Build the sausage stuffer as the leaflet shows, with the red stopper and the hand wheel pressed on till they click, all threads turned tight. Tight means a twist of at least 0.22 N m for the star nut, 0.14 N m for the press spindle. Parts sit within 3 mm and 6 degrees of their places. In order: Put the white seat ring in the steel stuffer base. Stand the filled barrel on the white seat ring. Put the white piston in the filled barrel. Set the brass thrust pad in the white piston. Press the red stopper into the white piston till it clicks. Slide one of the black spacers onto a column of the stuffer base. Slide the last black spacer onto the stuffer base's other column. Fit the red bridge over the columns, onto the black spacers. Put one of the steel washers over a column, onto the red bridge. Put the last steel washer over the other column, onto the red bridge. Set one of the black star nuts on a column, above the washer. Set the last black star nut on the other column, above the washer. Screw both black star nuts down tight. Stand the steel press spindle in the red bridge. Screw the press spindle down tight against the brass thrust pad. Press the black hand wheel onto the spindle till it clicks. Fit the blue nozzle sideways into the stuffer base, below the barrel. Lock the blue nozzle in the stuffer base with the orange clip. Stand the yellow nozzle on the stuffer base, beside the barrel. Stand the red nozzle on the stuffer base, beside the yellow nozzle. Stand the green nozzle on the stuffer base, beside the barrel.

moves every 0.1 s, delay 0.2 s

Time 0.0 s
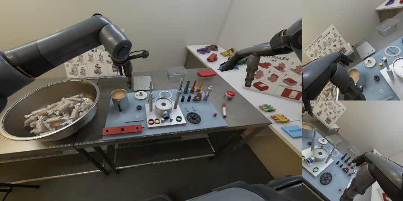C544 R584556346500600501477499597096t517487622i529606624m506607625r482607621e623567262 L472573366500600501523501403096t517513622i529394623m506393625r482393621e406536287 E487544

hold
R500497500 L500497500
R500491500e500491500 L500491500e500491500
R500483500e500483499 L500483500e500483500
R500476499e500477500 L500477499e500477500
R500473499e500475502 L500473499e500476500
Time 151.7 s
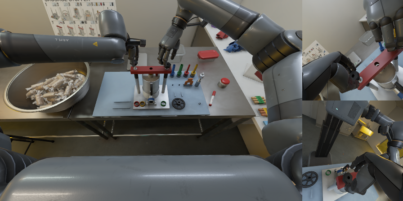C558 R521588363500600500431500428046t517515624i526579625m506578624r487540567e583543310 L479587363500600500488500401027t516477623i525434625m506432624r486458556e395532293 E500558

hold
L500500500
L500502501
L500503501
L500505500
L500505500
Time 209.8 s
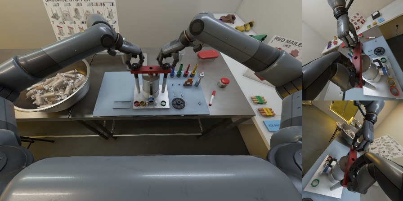C558 R520596363499600499402500522040t513517623i526572625m506577625r487542559e604557296 L479594362500600500410500457024t522474623i525436624m506431624r486457556e393557292 E500558

Rm500497500r500500504
Rt501501500i500499500r500500503 L500501503
hold
Rm500499500 L500501502500500500500
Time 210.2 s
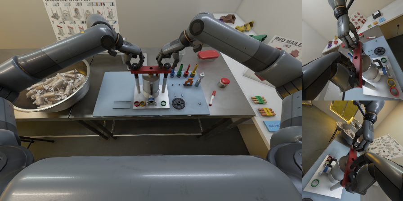C558 R520596362499600499402500522043t516517623i526576625m506577624r487541566e605557296 L479594362500600500413500450025t519474623i525436624m506430624r486457556e392557291 E500558

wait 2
Lt494484495i500501500
hold
Lt497492498m500504499
L500501504500500500500t501500500i500501500m500501500
L500501505500499500500t500501500i500499500m500499500
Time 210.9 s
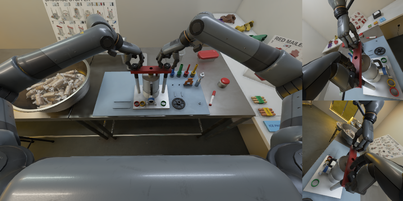C558 R520596362499600499402500522042t516517623i526576625m506576625r487540567e605557295 L479594361500600500413500450025t518474623i525436624m506430624r486457556e392557291 E500558

L500502504500498500500t499501500i500498500m500498500
L500501503500495500500t499501500i500497500m500497500
L500501502500490500500t499501500i500497500m500497500
L500501501500486500500t498505499i501491500m500495500r500501504
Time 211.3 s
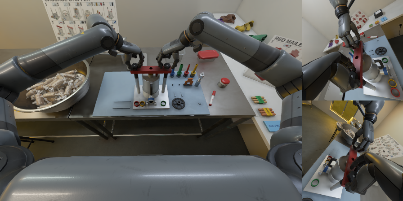C558 R520596362499600499402500522042t516517623i526576625m506576625r487540567e604557295 L479594362500600500416500446031t520478624i525434624m506428624r486457556e392557291 E500558

L500501500500485500500t497505499m500497500r500503506
L500500500500485500500t498499500i500503500m500504500r500502510
L500500500500484500500t499499500i500503500m500505500
L500500500500488500500i500504500m500505500r500500504
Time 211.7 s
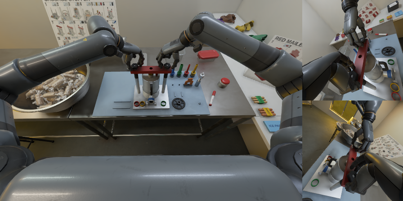C558 R520596362499600498402500522042t516517623i526576625m506576625r487540567e604557295 L479595362500600500429500430040t517482623i526427624m506425624r487460563e391557290 E500558

Li500504500m500505500
L500500500500501500500
L500500500500503500500i500504500m500505500
Li500504500m500499500
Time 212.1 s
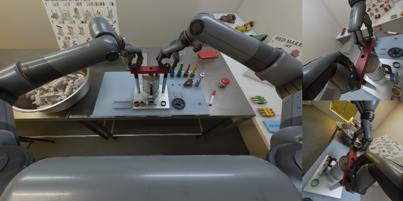C558 R520596362499600499402500522042t516517623i526576625m506576625r487540567e604557295 L479595362500600500436500423032t517481623i525433624m506431625r487460567e392558289 E500558

L499500500t500499500i500499500m500501500
Lt500493500i500502500m500503499r500500499
Lt501488498i500504499m500506498r500500497
Lt501490499
Lt501490498i500505498m500506498r500500497
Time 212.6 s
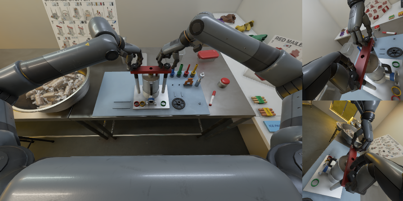C558 R520596362499600499402500522042t516517623i526576625m506576625r487540567e604557295 L479595363500600500435500424030t517479623i525434625m506432625r487460566e391558290 E500558

L500500500500501500500t501487497i499507498m500508497r500500497
L500500500500507500500t502476493i499512496m500512495r500500497
L500499500500513500500t503469490i499515495m500516494r500500497
L500499500500516500500t503469490i499516495r500500497
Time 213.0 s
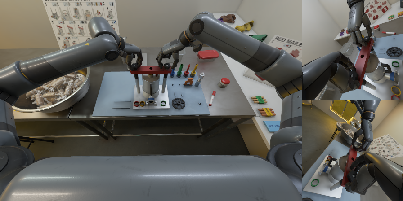C558 R520596362499600499402500522042t516517623i526576625m506576625r487540567e604557295 L479595362500600500432500427028t517478623i525435624m506433624r487460562e391558290 E500558

L500499500500516500500t502465487i499518494m500517493
L500499500500516500500t501461483i498520492m500519491r500499498
L500499499500516500500t501457481i498523491m500521490r500499498
L500499499500513500500t500458481
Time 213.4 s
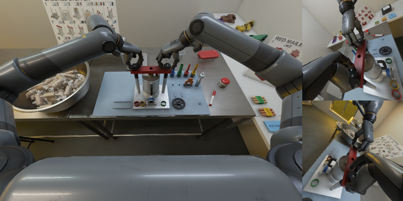C558 R520596362499600499402500522042t516517623i526576625m506576625r487540567e604557295 L479595363500600500417500444026t521477623i525435624m506434624r487459558e392557290 E500558

L500499500500509500500t499458481r500499499
L500499500500507500500t498458481
L500499500500506500500
L500499500500506500500
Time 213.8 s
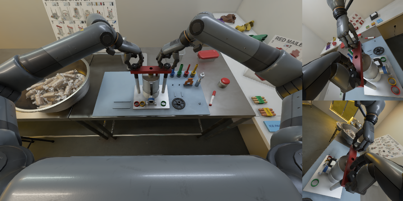C558 R520596362499600499402500522042t516517623i526576625m506576625r487540567e604557295 L479595363500600500410500456025t522476623i525435624m506435624r487458557e393557291 E500558

L500499500500506500500e501496502
L500499500500507500500t496458481m500520491r500499500
L499499500500507500500
L499499500500507500500
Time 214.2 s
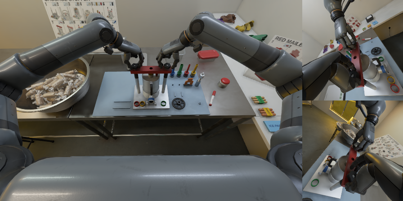C558 R520596362499600499402500522042t516517623i526576625m506576625r487540567e605557295 L479595362500600500407500462025t522476623i525435624m506435624r487458557e394557292 E500558

L500499500500506500500
L500499500500506500500t495458481
L499500500500499500500
hold
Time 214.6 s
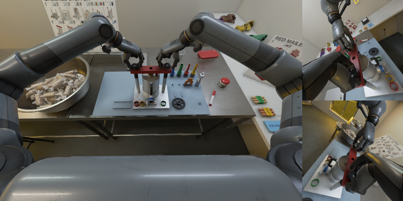C558 R520596362499600499402500522042t516517623i526576625m506576625r487540567e604557295 L479595362500600500404500470025t522476623i525435624m506435624r486457557e395557293 E500558

hold
Lt496458481
hold
L499500502t497473491i499513495m500513494
R500499501 L499499502t500495499i500502499m500503499
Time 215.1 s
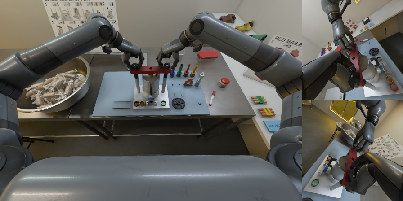C558 R520596362499600499402500522042t516517623i526576625m506576625r487540567e604557295 L479595362500600500405500467025t519476623i525436624m506434624r486457557e394557293 E500558

L499499503t501501500i500499500m500500499
Lt500502500i500498500m500499500
Lt499501500i500498500m500498500
R499499500 L499499500t499501500i500498500m500498500
R500496500 L499495500t498505500i501493500m500493500r500501503
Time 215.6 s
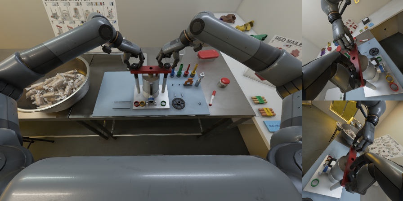C558 R520596362499600499402500522042t516517623i526576625m506576625r487540567e604557295 L479594362500600500405500468031t521479623i525433624m506432624r486457557e394557293 E500558

R501487500 L499486500t497506500i501491500m500493500r500501505
R506480501 L492479499t497503500i501493500r500501505
R519479504500499500500 L477478496t498500500i500497500r500501505
R533484507500498500500 L462485494r500501504
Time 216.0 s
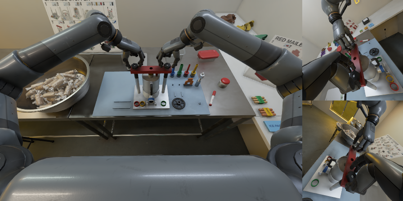C558 R521592362499600498402500521042t516517623i526576625m506576625r487540567e605555295 L478590362500600500405500468043t519484623i526425624m506425624r487458560e394555292 E500558

R542494509500498500500 L452498494r500501504
R546505511500498500500 L449512494500500500500
R546516513501498500500 L450523495e480496471
R545524514e506503493 L453528495
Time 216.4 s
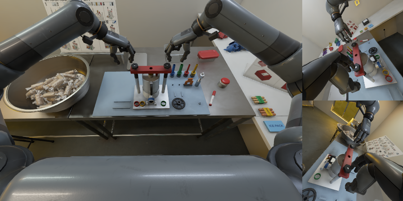C558 R535587366499600499402500519042t516517623i526576625m506576625r487540567e609553291 L461586360500600500405500468043t517483623i526423624m506424624r487459566e385552282 E500558

R543528514500498499500 L456530495t500499500
R542528514500498499500 L461527496
R540529513500498500500 L469521497
R540528514501498500500 L479512498
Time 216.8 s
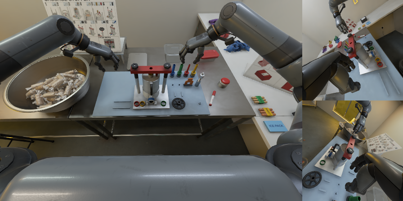C558 R552596371500600499401500517042t516517623i526576625m506576625r487540567e610555289 L444597358500600500405500468043t517483623i526423624m506424624r487459566e380551274 E500558

R541529514501498499500 L491505499
R541529513500498499500
R539528512500498500500 L501500500
R534526511 L500500500501500500500
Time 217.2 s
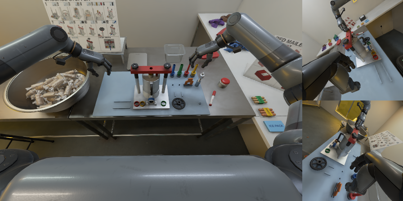C558 R572610378500600500401500513042t516517623i526576625m506576625r487540567e607560291 L434603357500600500405500468042t517483623i526423624m506424624r487459566e378552270 E500558

R524521508501499499500
R514515505 L499500500500500500500
R506506502
hold
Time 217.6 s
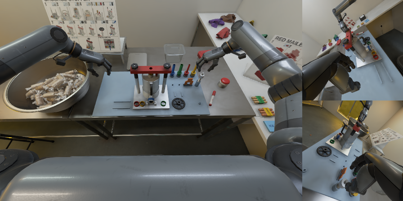C558 R585621381500600500401500511042t516517623i526576625m506576625r487540567e602563296 L434603357500600501405500468042t517483623i526423624m506424624r487459566e378552269 E500558

hold
hold
R500500500
hold
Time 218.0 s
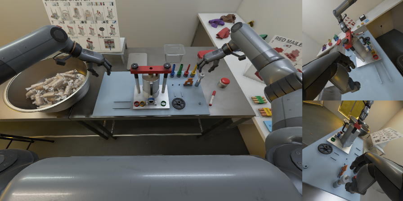C558 R586622382501600500401501511042t516517623i526576625m506576625r487540567e602563296 L434603357500600501405500468042t517483623i526423624m506424624r487459566e378552270 E500558

R500505500
R500512499
R500518499
R500521500t500501500i500498500m500498500e495503504
R500520500t500504500i500495500m500495500e494505505
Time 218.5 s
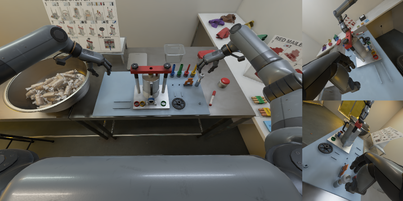C558 R586625382501600500401501511042t516517623i526576625m506576625r487540567e601565296 L434603357500600501405500468042t517483623i526423624m506424624r487459566e378552270 E500558

R500515500m500495500e495505503
R499510499t500504500i500495500m500495500
Rt500504500i500495500m500495500
Ri500495500m500495500
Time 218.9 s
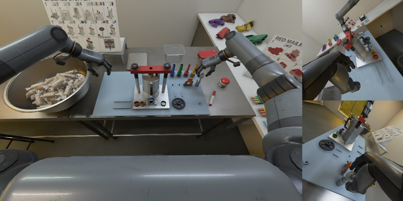C558 R586633381501600500401501511034t516520623i526572625m506572625r487540567e599566297 L434603357500600501405500468042t517483623i526423624m506424624r487459566e378552270 E500558

Rt500504500i500495500m500495500
Rt500504500i500495500m500495500
Rt500501500i500495500m500495500
Rt501504499i500498499m500498499
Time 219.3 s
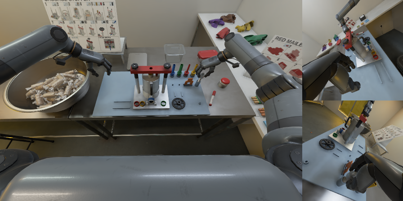C558 R586633382501600500401501511025t516524623i525566625m506566625r487540567e599566297 L434603357500600501405500468042t517483623i526423624m506424624r487459566e378552270 E500558

Rt501512497i500495498m500496497r500500497
Rt502519495i499493497m500493496
Ri499492498r500500497
R500500500i499491498m500492498r500500497
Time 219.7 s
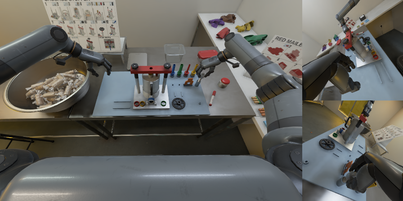C558 R586633381501600500401501511022t517526623i525565624m506564624r487540564e599566297 L434603357500600501405500468042t517483623i526423624m506424624r487459566e378552270 E500558

Rm500491497r500500497
R500499500r500500497
R500493500r500500497
R501484500
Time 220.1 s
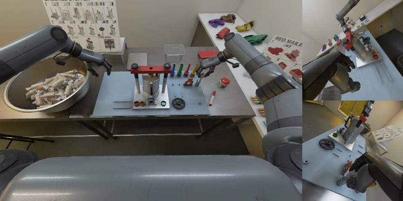C558 R586633382501600500401501511022t517526623i525565625m506564624r487540561e599566297 L434603357500600501405500468042t517483623i526423624m506424624r487459566e378552270 E500558

R501476500r500501498
R499473500
R499473499500499500500
R497473499m500492497r500501499
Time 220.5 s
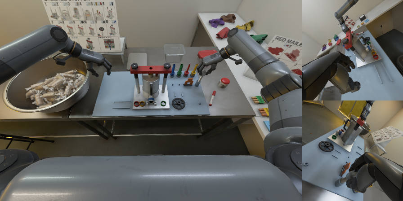C558 R586625382501600500401501511022t517526623i525564625m506564624r487541558e601564296 L434603357500600501405500468042t517483623i526423624m506424624r487459566e378552270 E500558

R488471498500497500500
R476469496500495500500
R466466495500494500500 L500500499
R460464495500493500500e500488503
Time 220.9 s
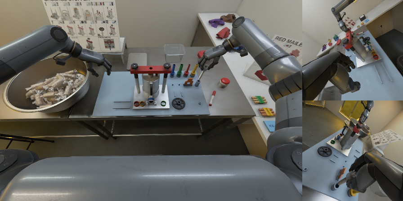C558 R580613381500600500400500507022t517526623i525564625m506564624r487542557e603560295 L434603357500600501405500468042t517483623i526423624m506424624r487459566e378552270 E500558

R457463495500492500500e496486508
R458464496499492500500e492487509
R459464498499493500500
R458463500500492501500
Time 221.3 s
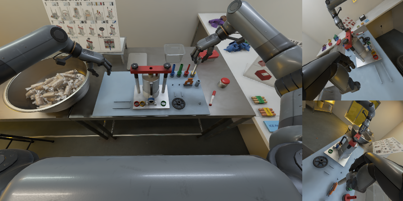C558 R563598379501600500400501496022t517526623i525564625m506564624r487542557e602555297 L434603357500600501405500468042t517483623i526423624m506424624r487459566e378552270 E500558

R458463502500492501500
R458464502500493500500
R457465501500493500500
R456467499500492500500
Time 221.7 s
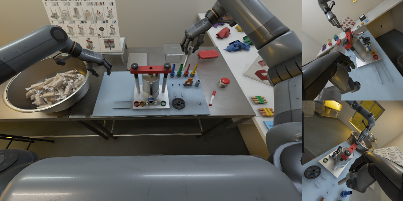C558 R545582380500600500401500485022t517526623i525564625m506564624r487542557e594550304 L434603357500600501405500468042t517483623i526423624m506424624r487459566e378552270 E500558

R454472495500492501500e476485514
R453477490500493501500
R452484484500493500500
R452491478500493500500
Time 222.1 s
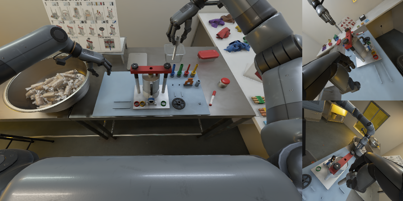C558 R526571378500600500404500474022t517526623i525564625m506564624r487542557e583544310 L434603357500600501405500468042t517483623i526423624m506424624r487459566e378552270 E500558

R454498474500493500500
R457503472500493501500
R468507476500494501500e495505502
R478509483500495500500e498503500
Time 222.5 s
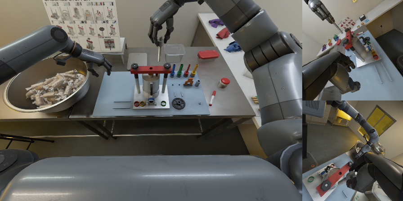C558 R506569367500600500407500464022t517526623i525564625m506564624r487542557e578546312 L434603357500600501405500468042t517483623i526423624m506424624r487459566e378552270 E500558

R489506491
hold
hold
hold
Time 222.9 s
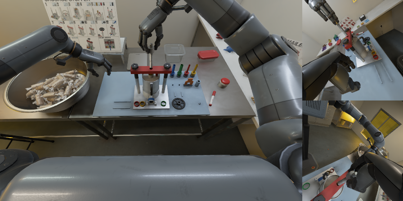C558 R499572363500600500409500459022t517526623i525564625m506564624r487542557e577547312 L434603357500600501405500468042t517483623i526423624m506424624r487459566e378552270 E500558

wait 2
R500498499
Rt500517496i499491497r500501499
R500498499
hold
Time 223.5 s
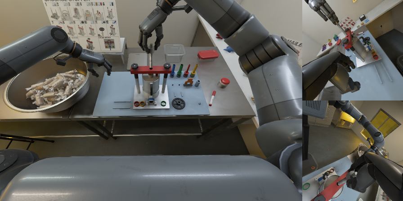C558 R499572363500600500409500460022t517526623i525564625m506564624r487542557e577547312 L434603357500600501405500468042t517483623i526423624m506424624r487459566e378552270 E500558

hold
hold
R500500499501500500500
R500501499t503517496
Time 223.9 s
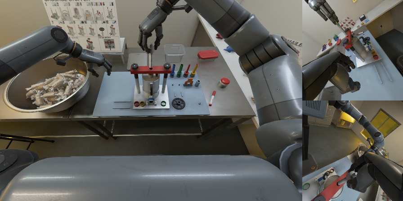C558 R499572363500600500409500460022t515526623i525564624m506564624r486543556e577547312 L434603357500600501405500468042t517483623i526423624m506424624r487459566e378552270 E500558

R500503499501500499500
R500504499
R499504499
R500504499
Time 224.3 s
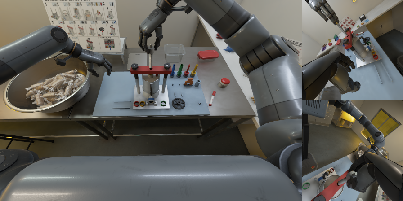C558 R499573363501600501409501460022t516526623i525564624m506564624r486543556e577547312 L434603357500600501405500468042t517483623i526423624m506424624r487459566e378552270 E500558

R500503499
R500503500
R500503500
R500503499
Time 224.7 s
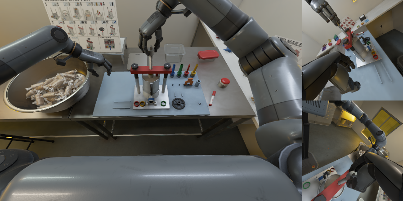C558 R499575362501600501409501460022t516526623i525564625m506564624r486543556e577548312 L434603357500600501405500468042t517483623i526423624m506424624r487459566e378552270 E500558

hold
R500501499
R500499499
hold
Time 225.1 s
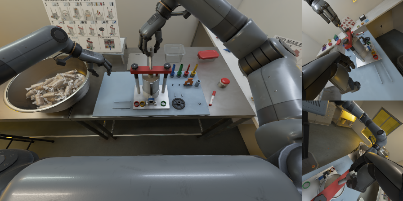C558 R499576362501600501409501460022t516526623i525564624m506564624r486543556e578549312 L434603357500600501405500468042t517483623i526423624m506424624r487459566e378552270 E500558

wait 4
R500499499500520500500
R500500500501541500500
R500500499501549501500
R501500500501550501500t503518495
